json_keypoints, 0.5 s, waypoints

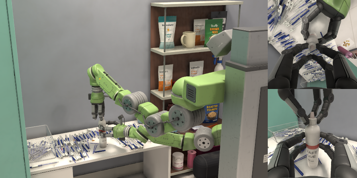R 629 383 116, 82 57 -8, 57 -82 0, 34, tips 19 -24 146, 18 26 146, -18 25 146, -18 -24 146. L 645 404 176, 0 -1 -100, -88 48 0, 15, tips 18 14 146, 18 -16 146, -18 -5 145, -18 4 145. Camera -1031 901 867, 88 -37 -29, -39 -92 -1
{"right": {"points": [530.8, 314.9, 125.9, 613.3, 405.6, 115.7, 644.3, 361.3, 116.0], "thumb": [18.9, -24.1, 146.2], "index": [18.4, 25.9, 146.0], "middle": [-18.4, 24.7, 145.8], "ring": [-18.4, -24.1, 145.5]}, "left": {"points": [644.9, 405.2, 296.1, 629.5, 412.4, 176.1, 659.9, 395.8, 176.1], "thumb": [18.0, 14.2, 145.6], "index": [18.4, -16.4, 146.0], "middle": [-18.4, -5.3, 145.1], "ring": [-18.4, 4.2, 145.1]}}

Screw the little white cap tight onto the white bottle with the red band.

{"right": {"points": [530.8, 314.8, 125.8, 617.5, 399.5, 115.6, 640.0, 367.3, 115.8], "thumb": [18.9, 9.7, 129.4], "index": [17.4, -22.2, 117.9], "middle": [-19.4, -21.4, 118.8], "ring": [-19.4, 20.9, 119.5]}, "left": {"points": [653.5, 395.2, 294.6, 650.5, 404.2, 174.5, 656.6, 384.5, 174.6], "thumb": [18.1, -11.0, 132.0], "index": [18.4, 19.6, 125.1], "middle": [-18.4, 27.5, 122.2], "ring": [-18.4, -28.5, 121.4]}}
